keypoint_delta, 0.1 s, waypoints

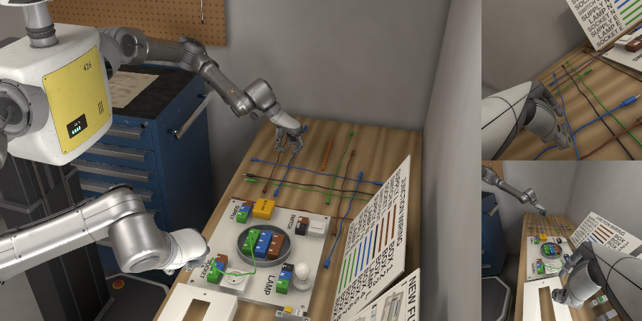R -148 725 704, -21 93 29, 80 0 60, 14, tips 15 29 134, 17 72 136, 7 47 81, -11 43 71. L 137 901 1385, -1 100 -1, -96 0 29, 6, tips 17 -34 122, 18 -67 123, 7 -47 80, -11 -44 71. Base. Camera 966, -2 56 83, 100 3 0

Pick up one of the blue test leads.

R500500500496500497504500503t500500500i500500500m500500499r500500499 L505523511504499501496499505t500500500i500500500m500500499r500500500 B500500500
